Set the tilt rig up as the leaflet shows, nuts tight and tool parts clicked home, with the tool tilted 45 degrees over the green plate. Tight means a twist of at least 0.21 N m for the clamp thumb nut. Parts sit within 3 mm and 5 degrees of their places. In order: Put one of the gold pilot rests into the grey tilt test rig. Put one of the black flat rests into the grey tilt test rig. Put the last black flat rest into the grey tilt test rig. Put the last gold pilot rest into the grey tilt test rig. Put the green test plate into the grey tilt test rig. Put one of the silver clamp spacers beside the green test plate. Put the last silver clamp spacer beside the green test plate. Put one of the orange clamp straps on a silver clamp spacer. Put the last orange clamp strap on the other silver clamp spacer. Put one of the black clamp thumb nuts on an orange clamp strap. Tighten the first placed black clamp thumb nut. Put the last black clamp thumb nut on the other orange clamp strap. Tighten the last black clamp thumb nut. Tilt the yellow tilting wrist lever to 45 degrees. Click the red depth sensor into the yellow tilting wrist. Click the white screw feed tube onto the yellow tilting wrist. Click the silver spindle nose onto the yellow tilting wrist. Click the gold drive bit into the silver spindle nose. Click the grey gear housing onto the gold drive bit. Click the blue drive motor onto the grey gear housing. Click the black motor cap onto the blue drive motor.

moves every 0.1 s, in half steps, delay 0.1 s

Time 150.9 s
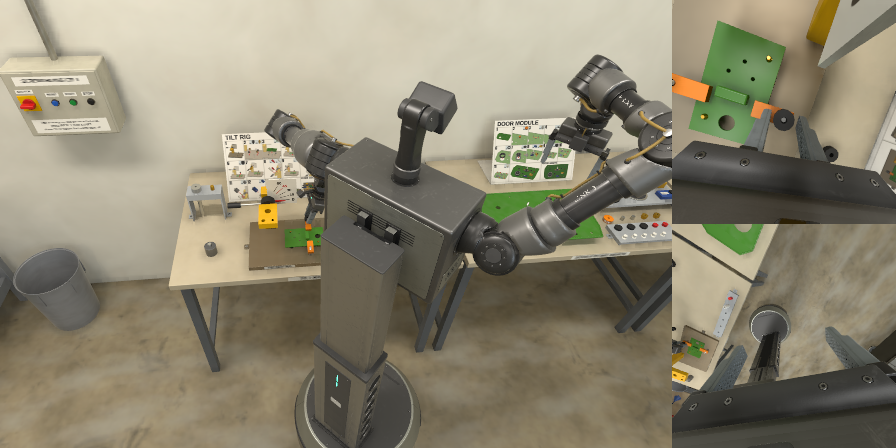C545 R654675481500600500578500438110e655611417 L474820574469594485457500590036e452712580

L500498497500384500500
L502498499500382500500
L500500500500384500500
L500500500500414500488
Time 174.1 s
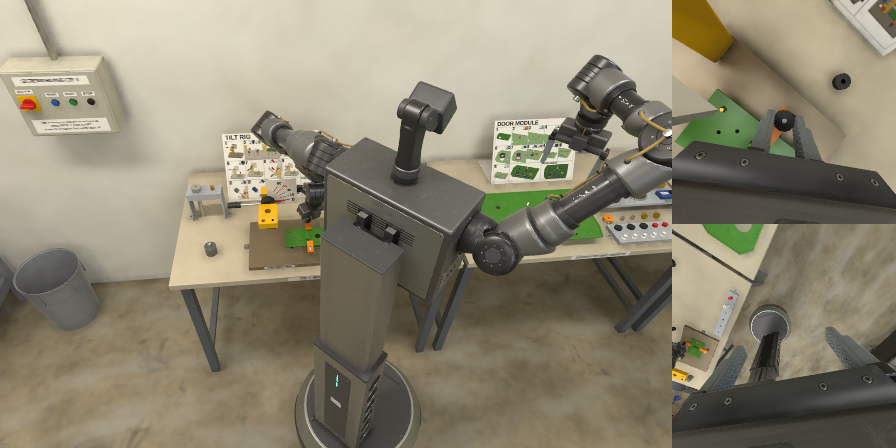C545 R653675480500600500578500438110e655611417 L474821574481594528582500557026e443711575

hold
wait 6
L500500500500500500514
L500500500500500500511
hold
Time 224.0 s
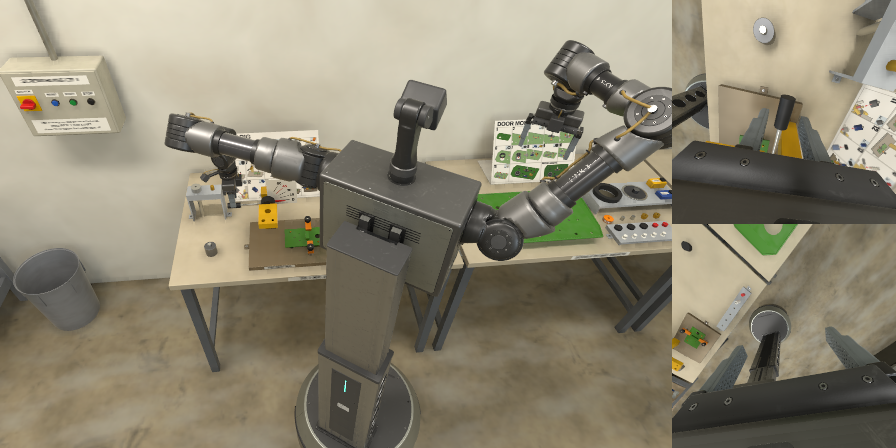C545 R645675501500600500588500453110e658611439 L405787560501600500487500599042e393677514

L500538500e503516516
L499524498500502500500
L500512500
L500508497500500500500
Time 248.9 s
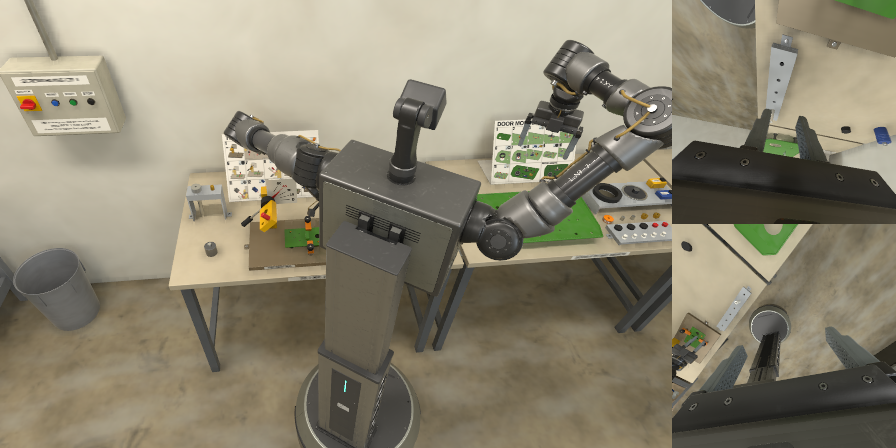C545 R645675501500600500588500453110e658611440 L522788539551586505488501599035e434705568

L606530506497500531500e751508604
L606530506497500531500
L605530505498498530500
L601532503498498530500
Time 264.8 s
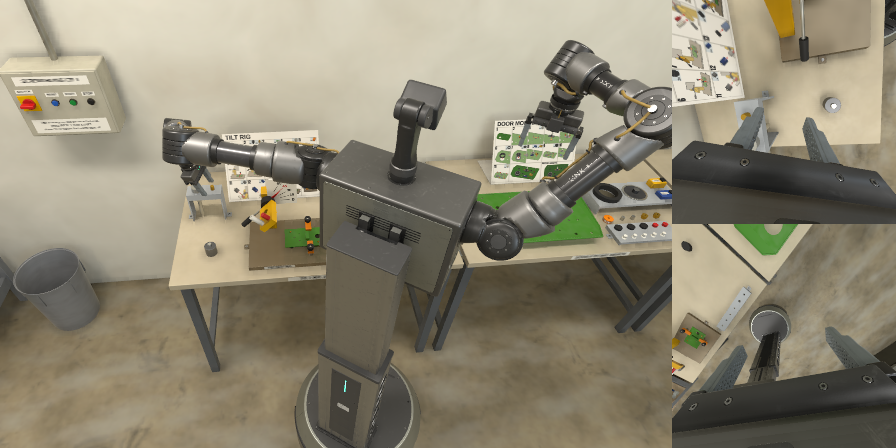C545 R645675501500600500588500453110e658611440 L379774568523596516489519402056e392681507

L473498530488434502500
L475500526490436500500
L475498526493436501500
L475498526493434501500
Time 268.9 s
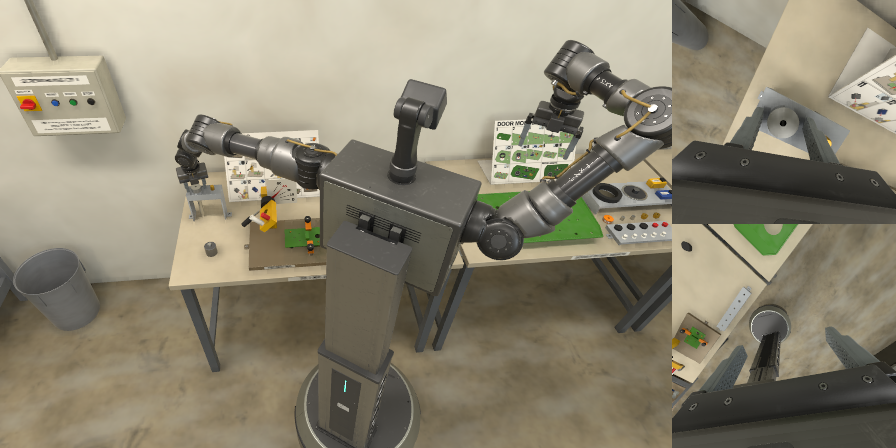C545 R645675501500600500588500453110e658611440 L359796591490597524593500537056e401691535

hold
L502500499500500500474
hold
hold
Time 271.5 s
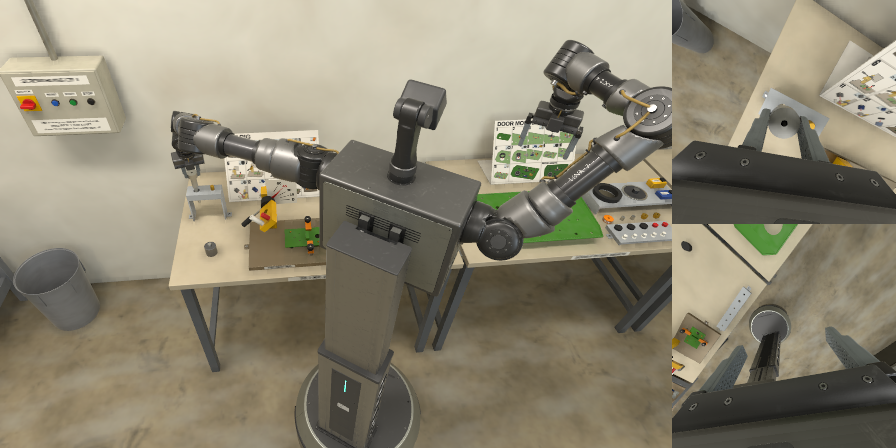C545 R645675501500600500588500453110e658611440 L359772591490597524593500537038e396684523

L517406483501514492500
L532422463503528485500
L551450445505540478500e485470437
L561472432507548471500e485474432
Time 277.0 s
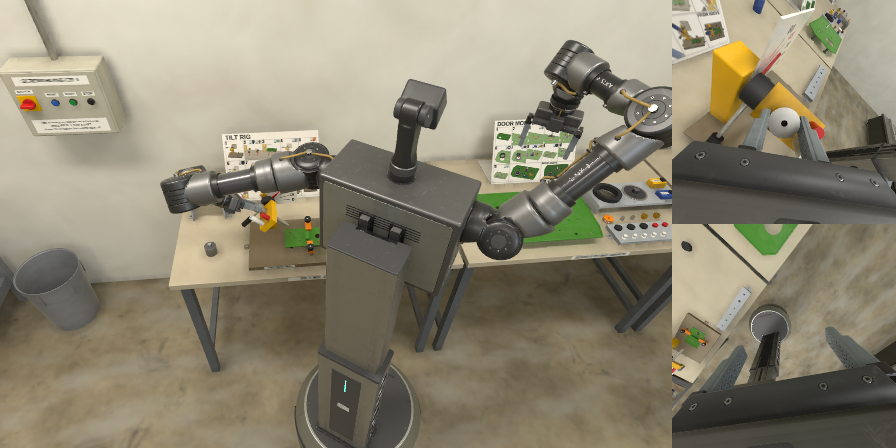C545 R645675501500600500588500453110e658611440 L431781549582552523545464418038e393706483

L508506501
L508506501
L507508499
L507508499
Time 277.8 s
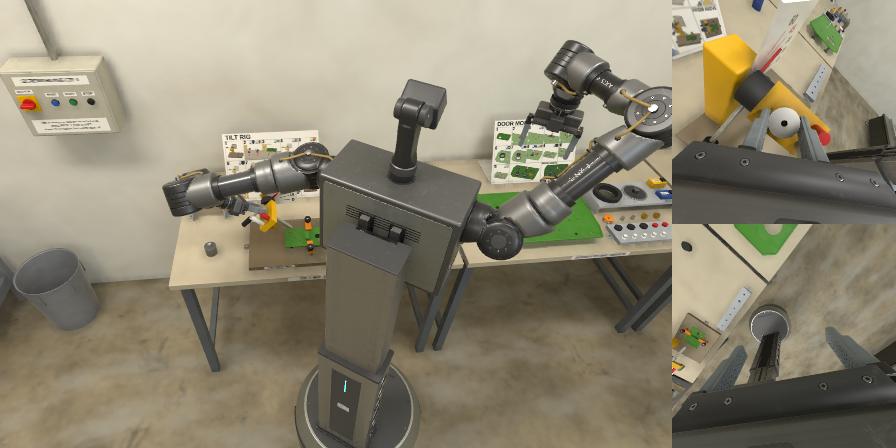C545 R645675501500600500588500453110e658610440 L435785549582552523545464418038e394709483

L506506501
L504504499
L504504499
L507506499
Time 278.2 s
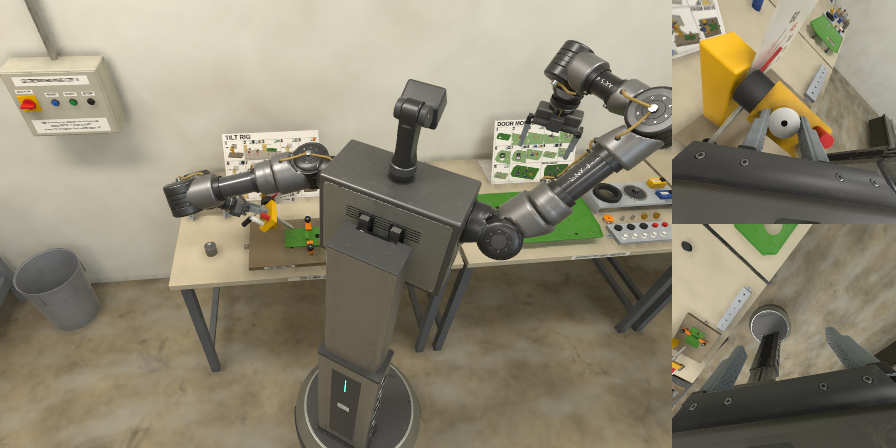C545 R645675501500600500588500453110e658610440 L436785550582552523545465418038e394710483

L507508499
L507508499
hold
L501500502500500500500
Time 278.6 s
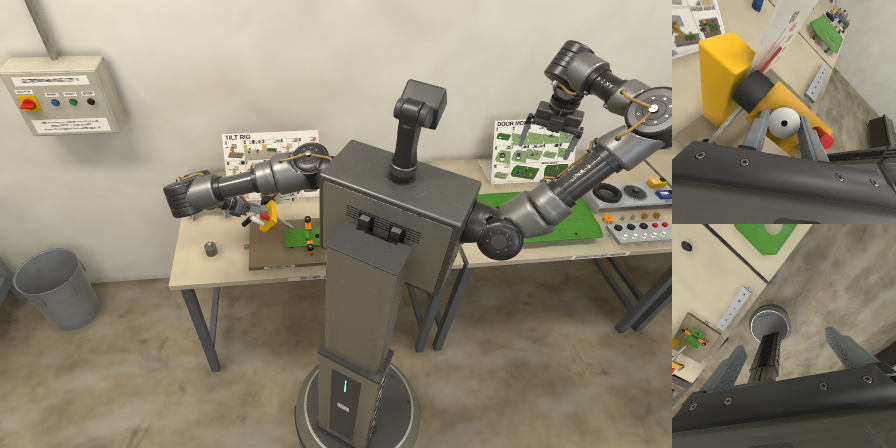C545 R645675501500600500588500453110e658610440 L436786550583552523545465418038e394710483

L500500500
hold
hold
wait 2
L502502499
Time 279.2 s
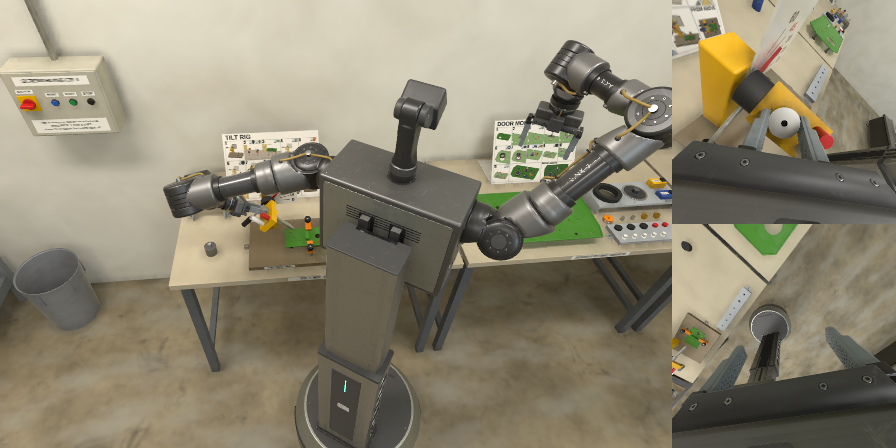C545 R645675501500600500588500453110e658610440 L436786550583552523545465418038e394710483

L502504499
L503506497
L504506499
L506508498
L507510499
hold
L509512498498500501500
hold
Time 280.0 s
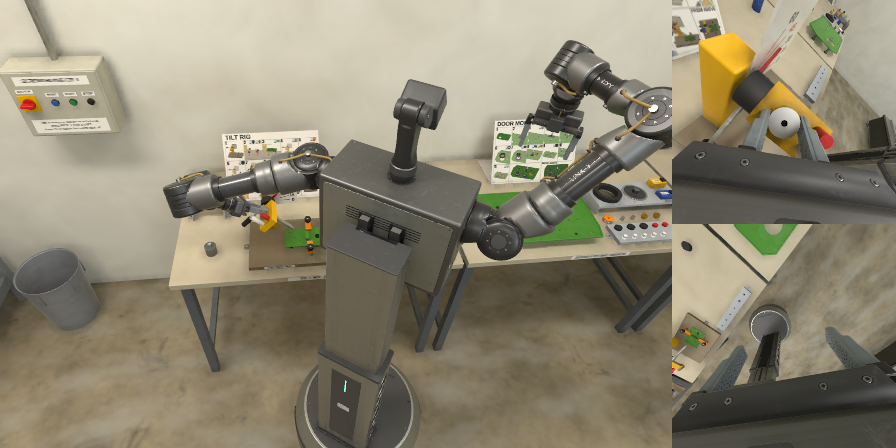C545 R645675501500600500588500453110e658610440 L436786550583551523545465418038e394710483

hold
L506508498
L503506497
L500504497
L499502498
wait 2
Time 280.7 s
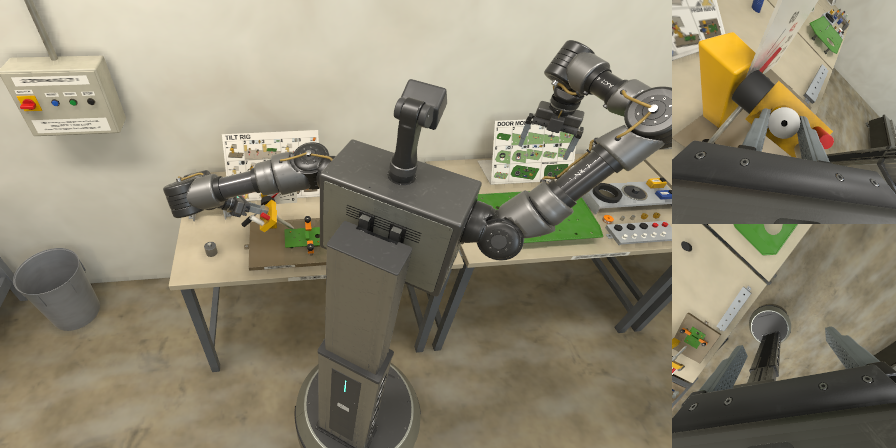C545 R645675501500600500588500453110e658611440 L436786550583551523545465418038e394710483

L499502498498500501515
L499502498498500501511
hold
hold
hold
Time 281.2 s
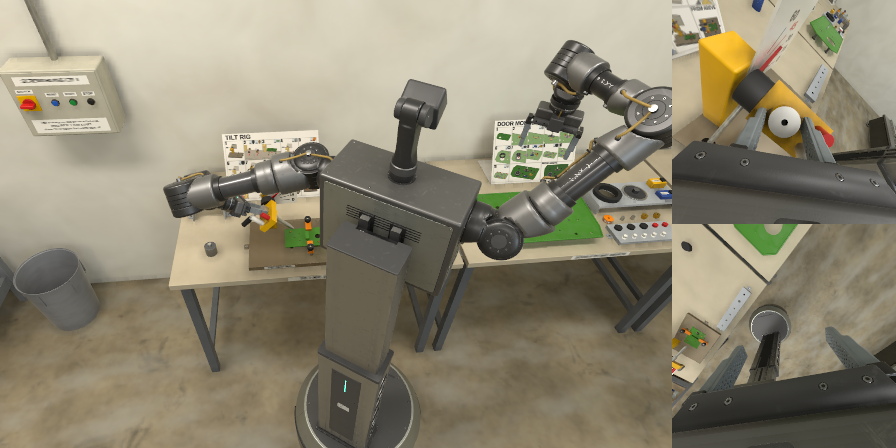C545 R645675501500600500588500453110e658610440 L435786549582552523545464418049e394710483

hold
L494492499
L483482498
L466472502498500504500
L446468513496500511500
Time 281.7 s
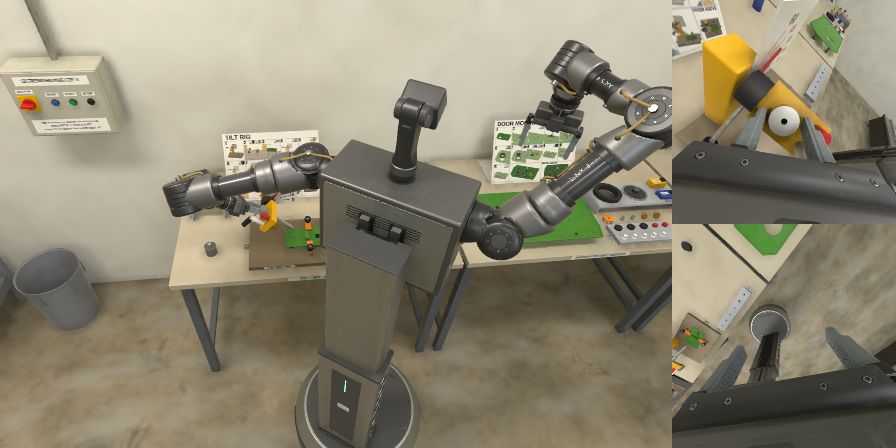C545 R645675501500600500588500453110e658610440 L433783549582552523545464418049e393706483

L429470530493500524500
L418480552492502535500
L411490568490502544483
L407496576488502549500
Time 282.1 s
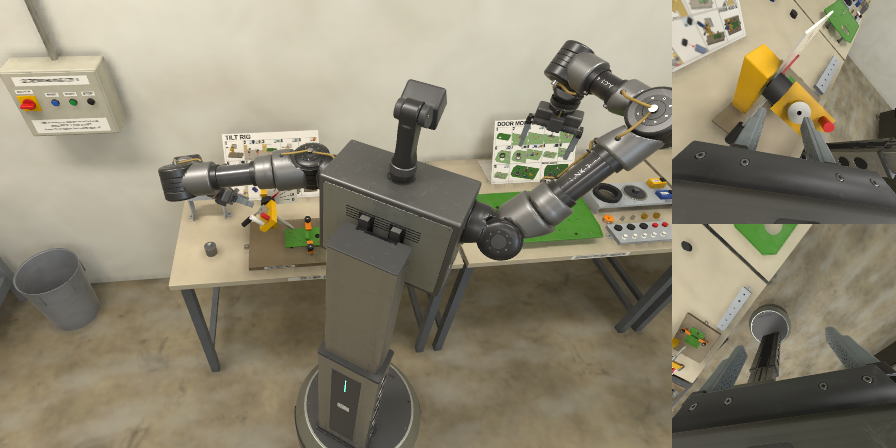C545 R645675501500600500588500453110e658610440 L418778557571568520551470420049e391694494

L404502579488502554500
L406506577487502557500e514466602
Re500500500 L404508579486504558500e523480610
L405508580486504555500
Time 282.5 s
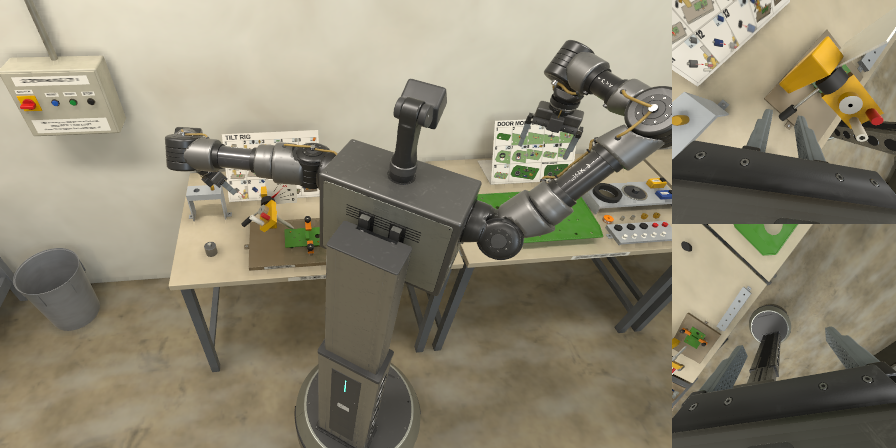C545 R645675501500600500588500453110e659610440 L398778573541590512559484421032e393686516

L411516578487502550500
L419518574488502546500
L432528559491502536500
L452534542493502526500
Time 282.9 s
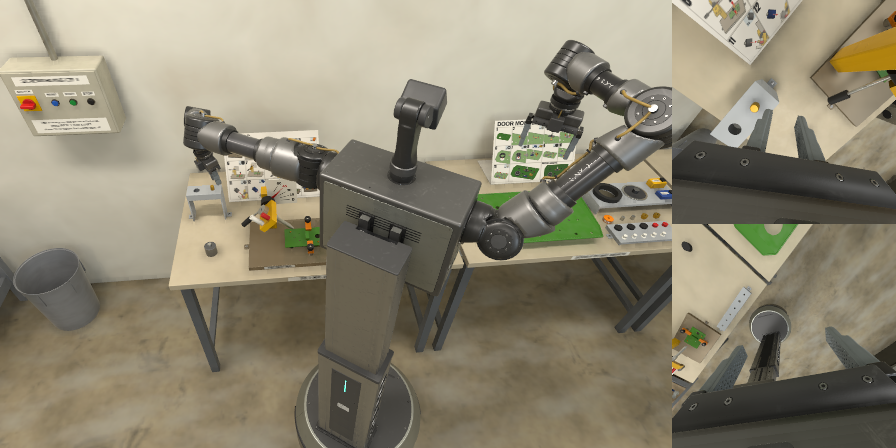C545 R645675502500600500588500453110e658610439 L381781588510600502561496420032e403688539

L469534523497500515500
L488528507499500508500
L494516499
L500508500
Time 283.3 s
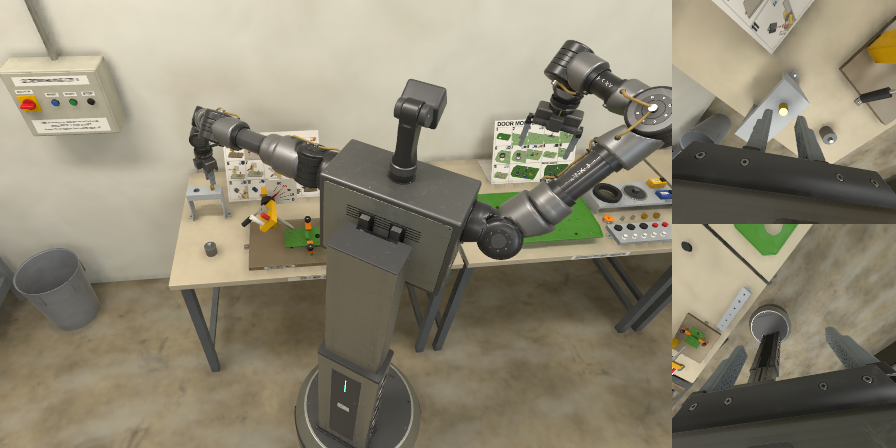C545 R645675502500600500588500453110e658610440 L375788592500600500560500420032e408692545

hold
hold
L500500500
hold
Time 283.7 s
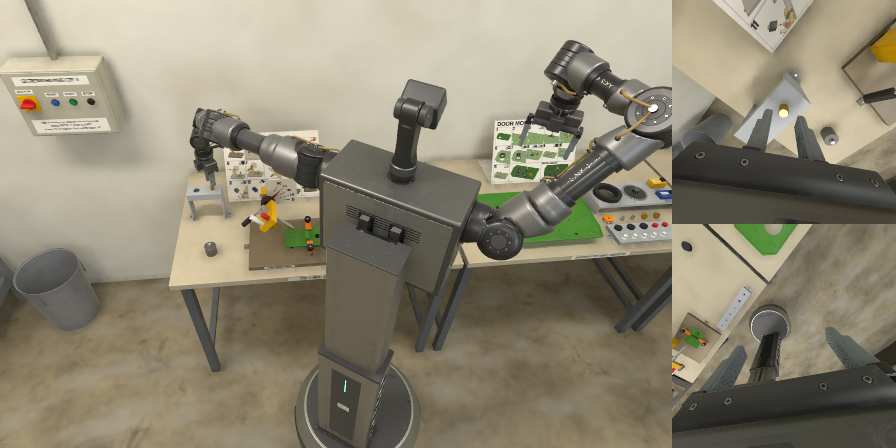C545 R645675501500600500588500453110e658610440 L375789592500600500560500420032e408692545

hold
L499506498
L500514500
L501524502
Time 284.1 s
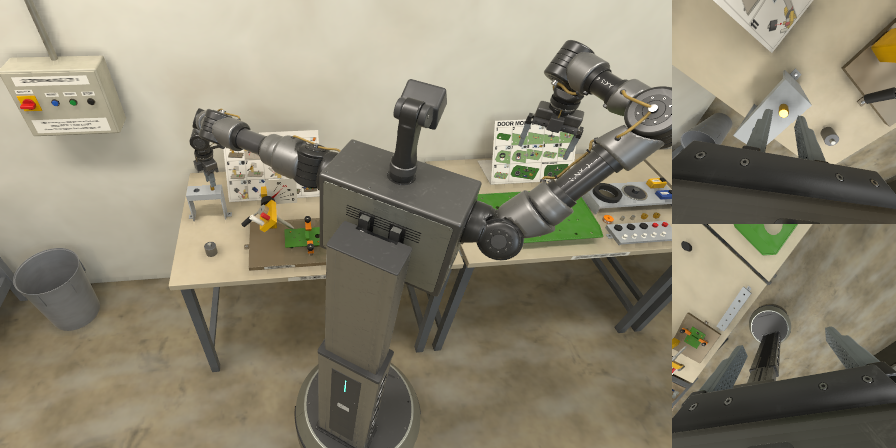C545 R645675501500600500588500453110e658610440 L375790592500600500560500420032e408692546

L500530500
L500526500
L500518500
L500508500
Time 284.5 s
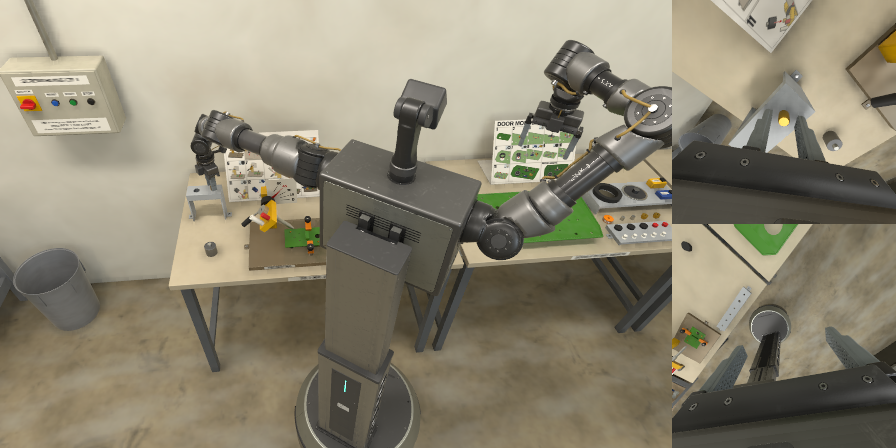C545 R645675502500600500588500453110e658610440 L375795592500600500560500420032e410695547

L500504500
hold
L500500500500500500476
hold
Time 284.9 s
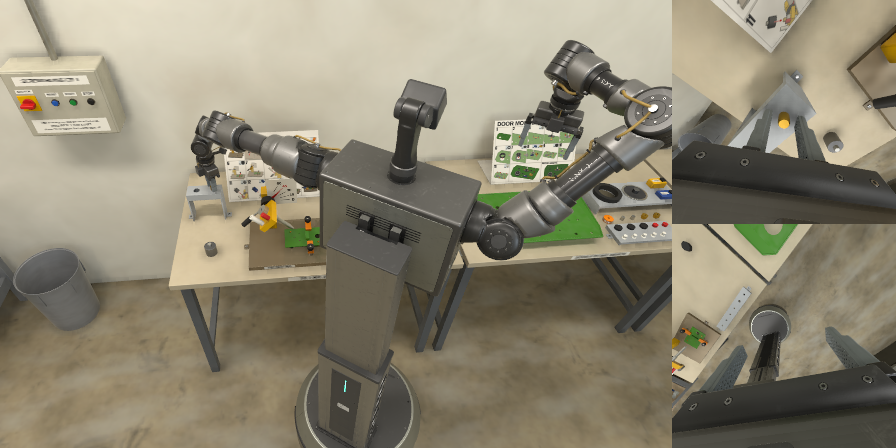C545 R645675501500600500588500453110e658610440 L375796593500600500560500420032e410695548

hold
hold
hold
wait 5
L500484500
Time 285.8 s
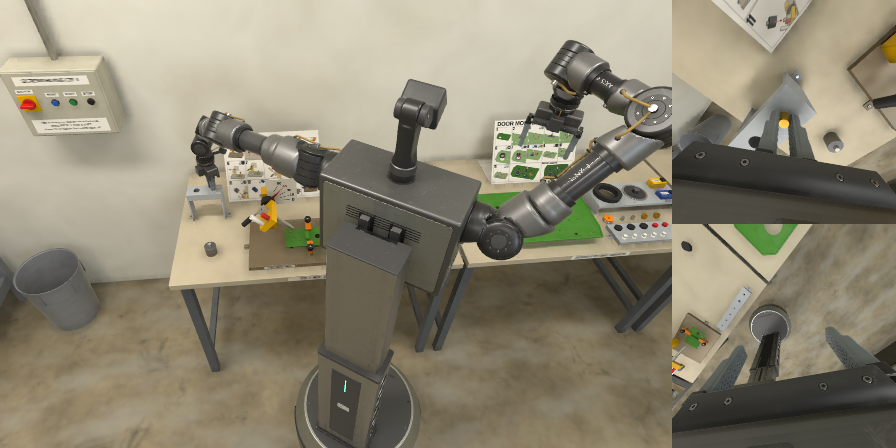C545 R645675501500600500588500453110e658610440 L375796593500600500560500420014e410695548

L500466500
L499446498
L503432497500500497500
L516424482501500492500
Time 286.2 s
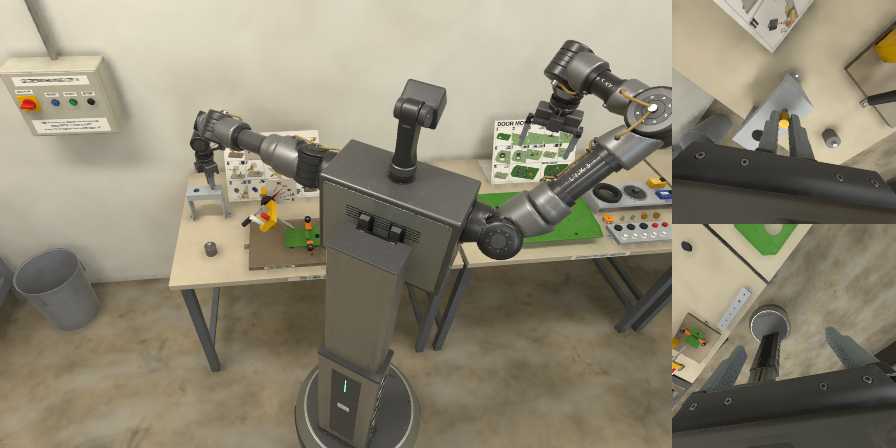C545 R645675502500600500588500453110e658610440 L375788593500600500560500420014e407691545

L532428461502500483500
L549442439503500472500
L561460426503502466500
L569470420504502461500
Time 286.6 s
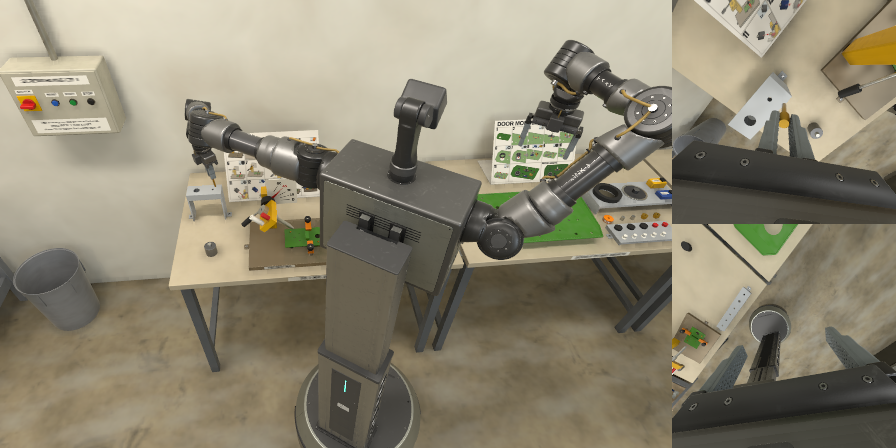C545 R645675502500600500588500453110e658610440 L383775584514599502560493420014e398685528

L573476419504500458500e468472407
L575478421504500455500e475478412
L576480419504500455500
L576486419506500457500
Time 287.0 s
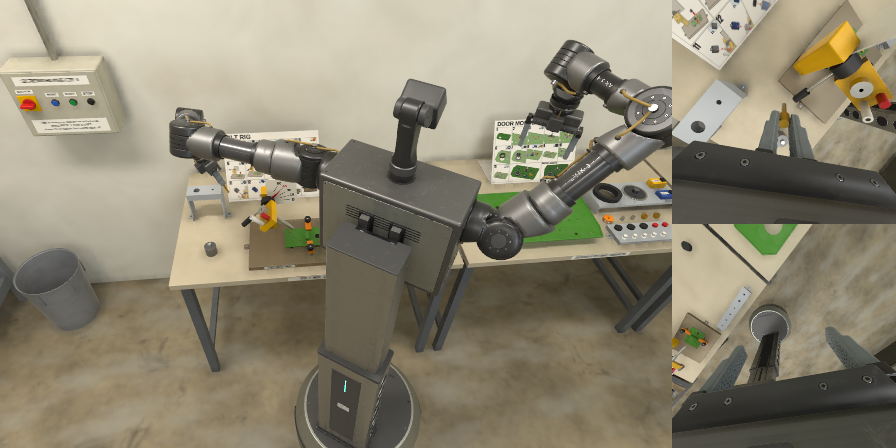C545 R645675501500600500588500453110e658610440 L395770569537593504556481420014e393682513

L576490419504500458500
L574496426504500463500
L571502439503500469500
L561510458502500477500
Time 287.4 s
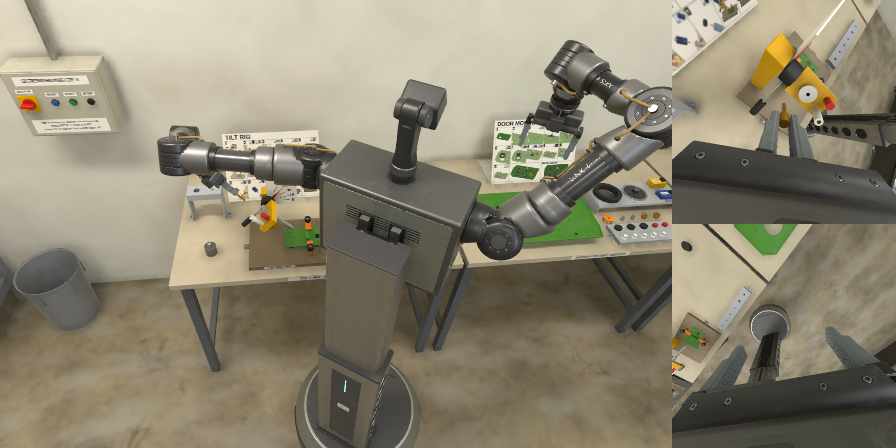C545 R645675501500600500588500453110e658611440 L411768554562578508549469419014e390684495

L549518475502500483500e502534470
L534518491
L519514498
L507508499
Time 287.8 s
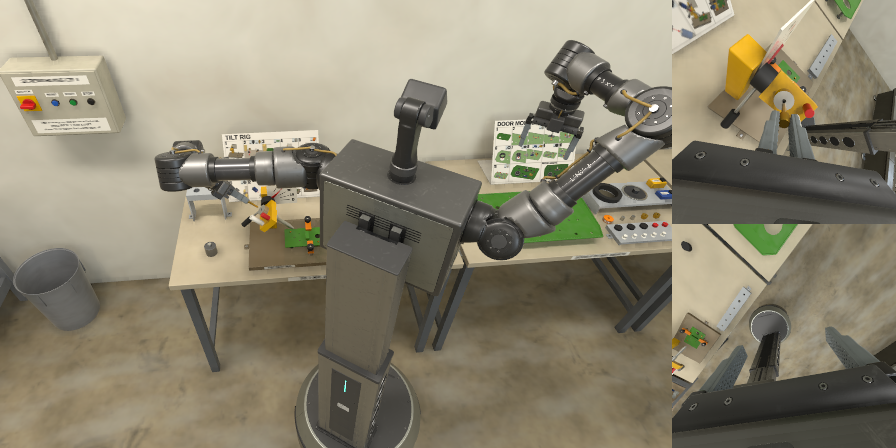C545 R645675501500600500588500453110e658610440 L422772548571570509545465418014e390691488

L503504500
hold
hold
hold
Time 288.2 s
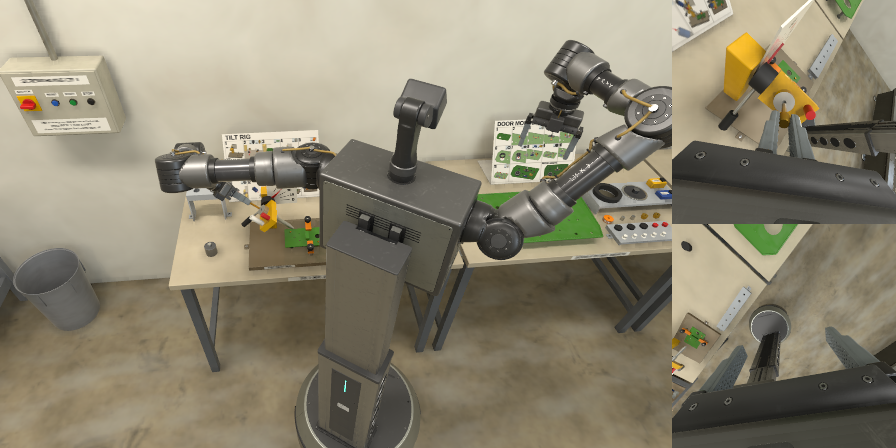C545 R645675501500600500588500453110e658610440 L422773548571570509545465418014e390691488

L503500500
L506504501
L508506501
L508506501
L506506501
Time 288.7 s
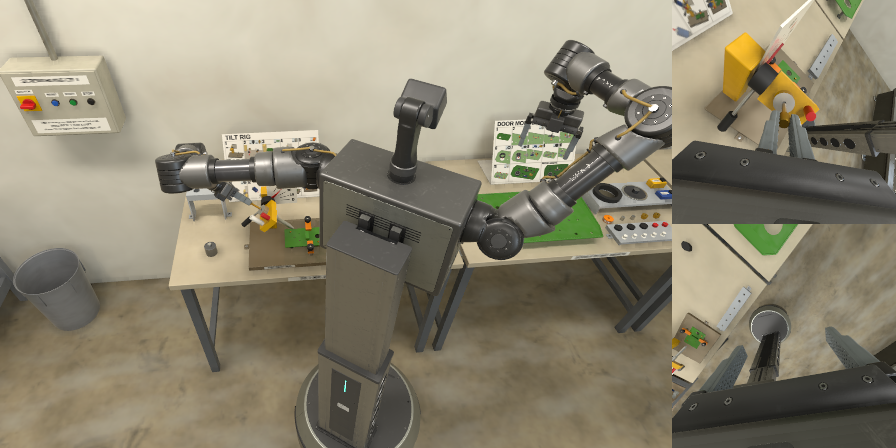C545 R645675501500600500588500453110e658610440 L423774548571570509545464418014e390692488

L506506501
L507506502
L507506502
L507506499
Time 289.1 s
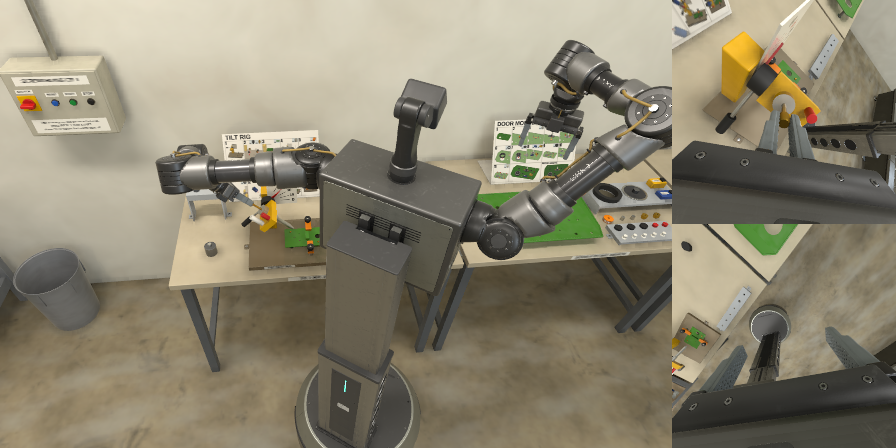C545 R645675501500600500588500453110e658610440 L424775548570570509545465418014e391693488

L507506499
L507506499
L507506502
L506506501
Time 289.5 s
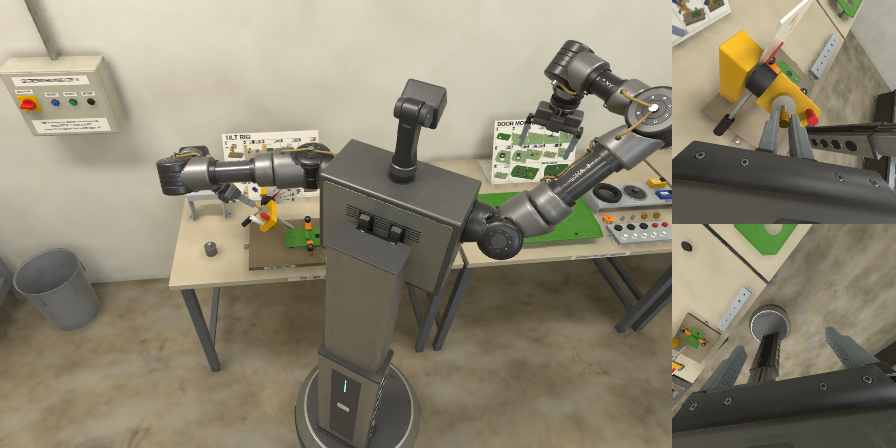C545 R645675501500600500588500453110e658610440 L426776548571570509545465418014e391694488

hold
hold
L503500500
L504502499
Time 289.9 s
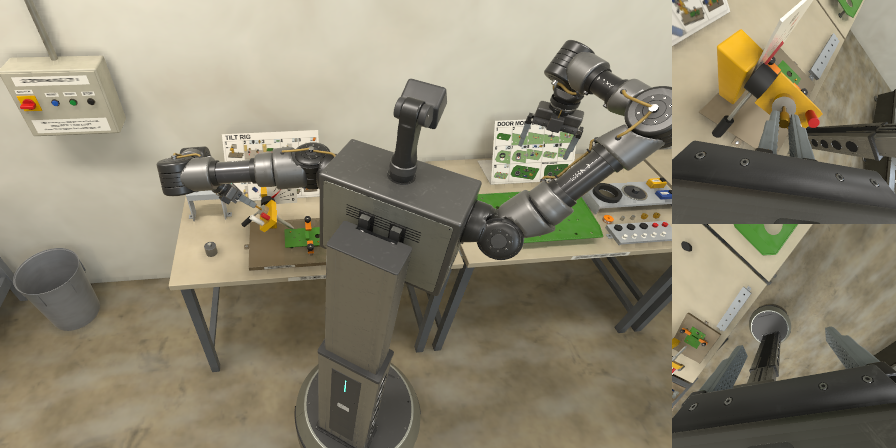C545 R645675501500600500588500453110e658610440 L427777548571570509545465418014e391695488

L506506501
L508508501
L511510501
L511510501
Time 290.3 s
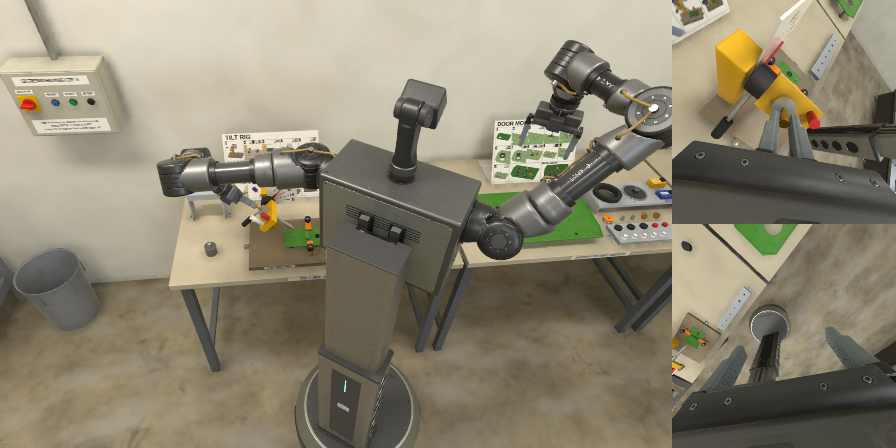C545 R645675501500600500588500453110e658610440 L428778548571570509545465418014e391696489

L511510501
L511512501
L514514501
L517516502
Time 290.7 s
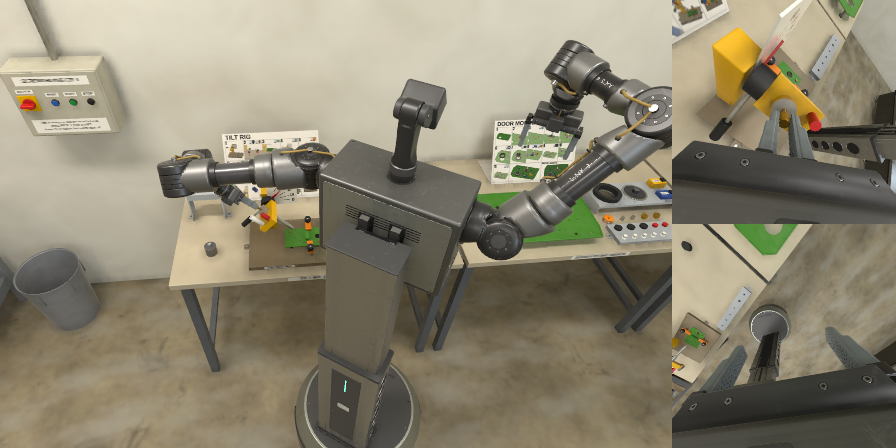C545 R645675501500600500588500453110e658610440 L428779548571570509545465418015e391696489

L520518502
L521518503
L520518502
L518516503
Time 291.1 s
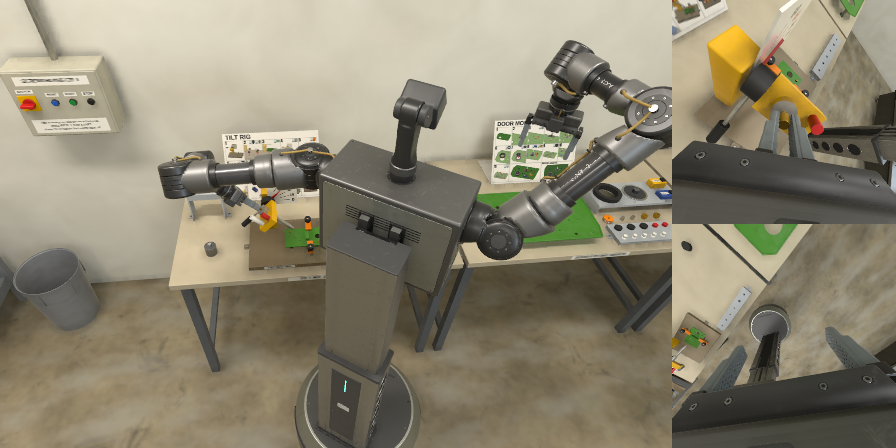C545 R645675501500600500588500453110e658610440 L431781549571570509545465418014e391698489

L517514502
hold
hold
hold
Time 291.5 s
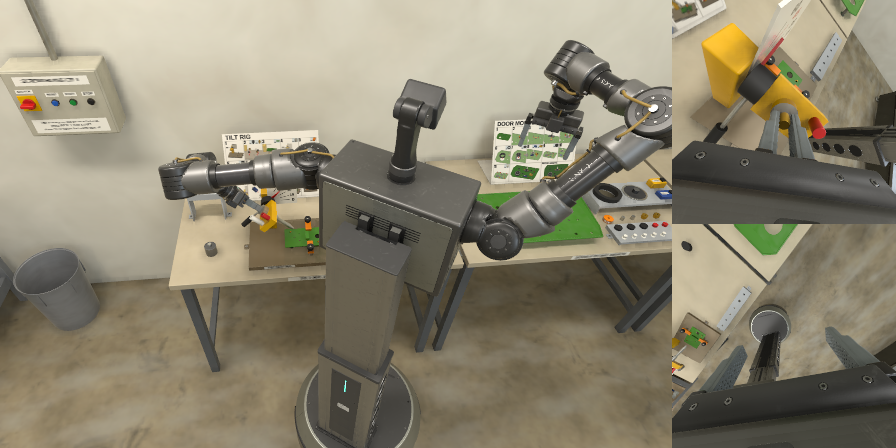C545 R645675501500600500588500453110e658610440 L432782549571570509545465418014e391698489

L506502501
L502500499500500500514
L500498500500500500509
hold
hold
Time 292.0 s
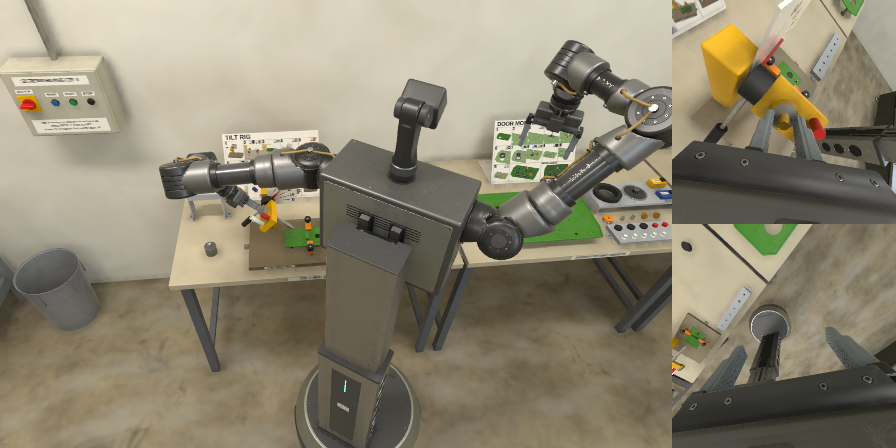C545 R645675501500600500588500453110e658610439 L432782549570570509545465418026e391698489

L497500497
R498500501
hold
L494492499
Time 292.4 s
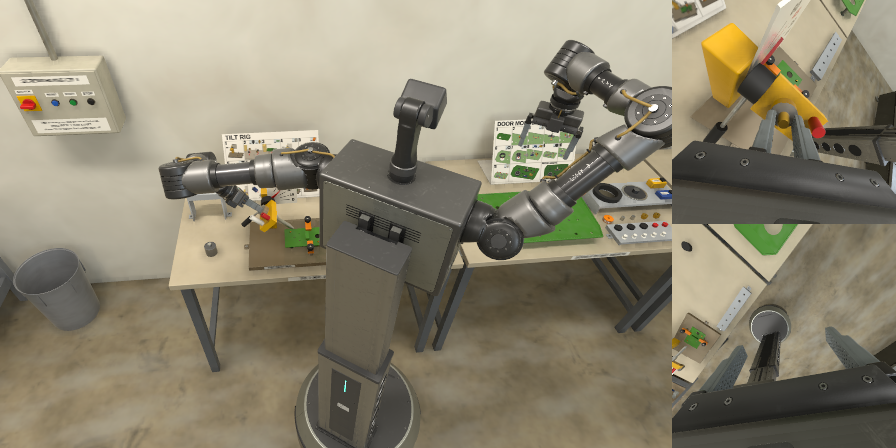C545 R645675502500600500588500453110e658610440 L431782549571570509545465418023e391698489

R502500499 L487484500
L483482498
L485484497
L489490499
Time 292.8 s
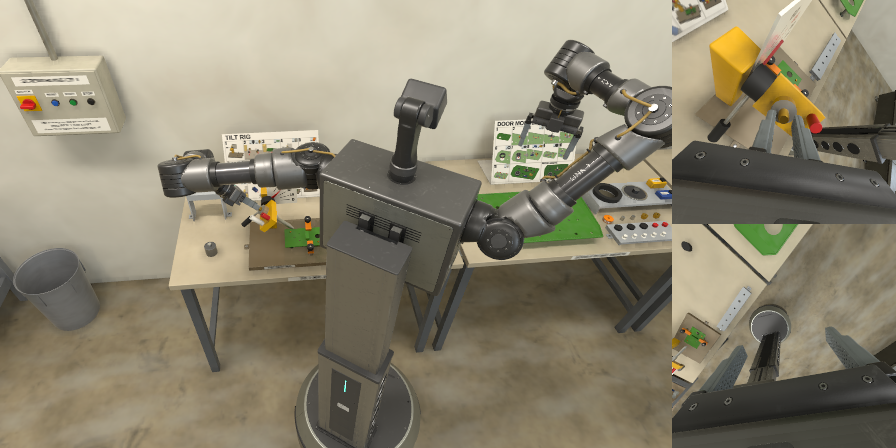C545 R645675501500600500588500453110e658610440 L428779548570570509545465418023e391696489

hold
hold
L501500502
L501500502499500498476
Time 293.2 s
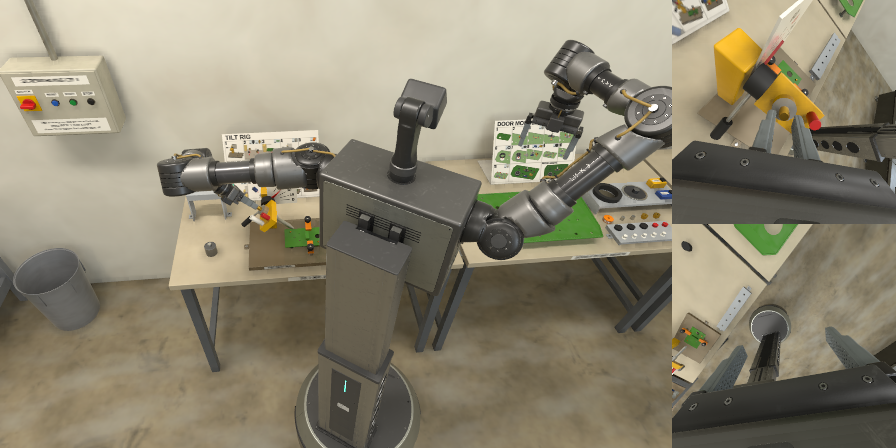C545 R645675501500600500588500453110e658610440 L428778548570570509545465418023e391695489

hold
hold
hold
hold
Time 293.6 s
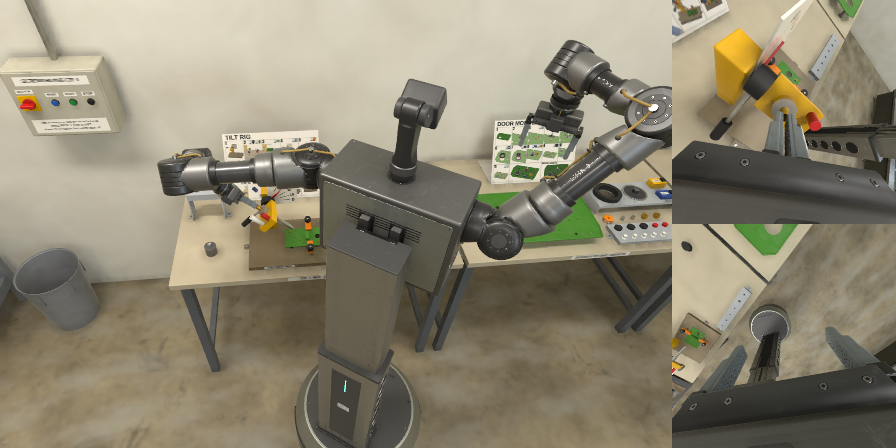C545 R645675501500600500588500453110e658610440 L428778549571570508545464418000e391695489

hold
L502500499
L504504499
L508508501
L510508502
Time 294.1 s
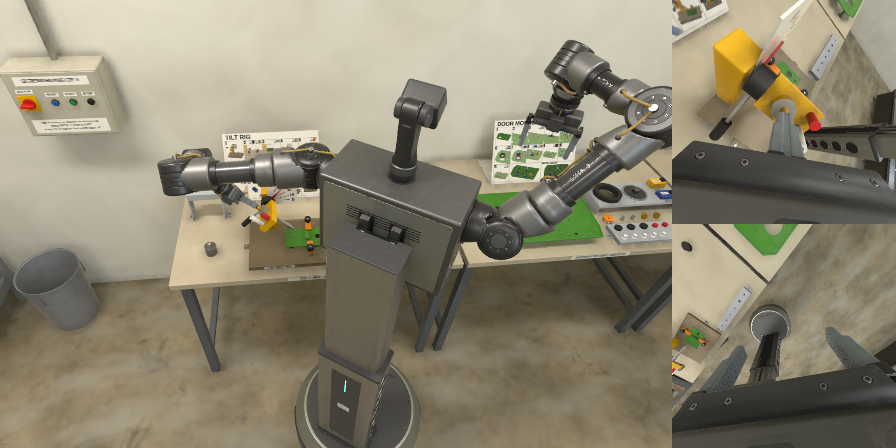C545 R645675501500600500588500453110e658610440 L428779548571570508545464418000e391695489

L510508502
L513512500
L514512501
L511510501
